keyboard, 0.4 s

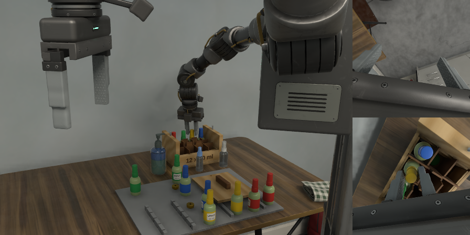R 74 579 1657, 9 98 20, 93 -1 -37, 29. L -128 141 512, 0 100 0, -23 0 -97, 110. Base. Camera 1441, 0 29 96, 100 0 0

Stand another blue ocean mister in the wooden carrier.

R> a2 r46 s22 k1 j1
